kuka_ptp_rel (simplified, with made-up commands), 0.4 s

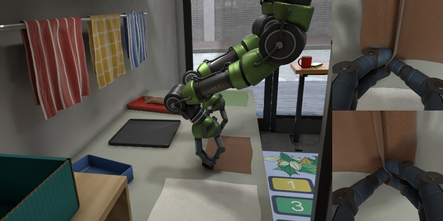R joints -16 3 63 12 -112 15, 323 -125 35, -13 0 -99, 99 1 -13, 0, tips 0 -6 146, 12 4 147, -12 5 148. L joints -15 3 63 12 -112 15, 326 129 36, -13 -1 -99, -99 -1 13, 0, tips 0 9 145, 12 -3 147, -12 -2 146. Torso joints 831. Base. Camera 240 981 515, 24 -91 -33, -97 -24 -6

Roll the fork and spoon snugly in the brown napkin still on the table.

R: PTP_REL {A1 -0.45, A2 -0.43, A3 -1.54, A4 0.19, A5 1.98, A6 -0.02}
L: PTP_REL {A1 -0.29, A2 -0.09, A3 -2.08, A4 0.27, A5 1.66, A6 -0.17}
